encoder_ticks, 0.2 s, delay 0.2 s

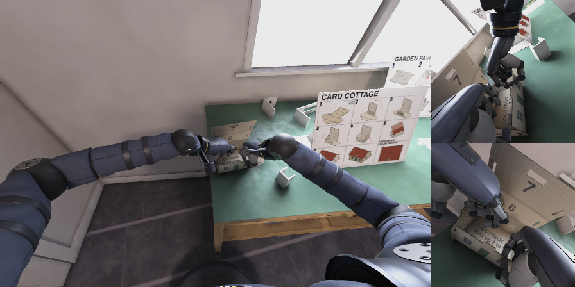R joints 21 46 -34 120 34 -74 44, 482 -198 38, -6 13 -99, 100 9 -5, 0, tips 18 41 104, 20 54 106, 6 45 63, -11 43 56, -22 42 51. L joints 69 20 -90 96 56 -41 19, 494 -106 60, 7 -13 -99, -41 90 -15, 28, tips 16 -17 106, 16 -76 107, 6 -44 74, -10 -40 66, -22 -39 59. Torso joints 681. Base. Head -10 49. Camera 126 -13 590, 65 -12 -75, -18 -98 0
2289,2575,1658,3415,2438,1204,2553,0,18,41,104,20,54,106,6,45,63,-11,43,56,-22,42,51,2836,2271,1026,3143,2689,1578,2260,28,16,-17,106,16,-76,107,6,-44,74,-10,-40,66,-22,-39,59,681,0,0,2048,1932,2602

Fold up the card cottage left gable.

2286,2573,1655,3407,2438,1208,2551,0,22,57,95,22,38,95,6,45,63,-11,43,56,-21,42,51,2829,2261,1031,3132,2681,1590,2261,27,16,-18,106,16,-76,107,6,-44,74,-10,-40,67,-22,-39,60,680,0,0,2048,1933,2602
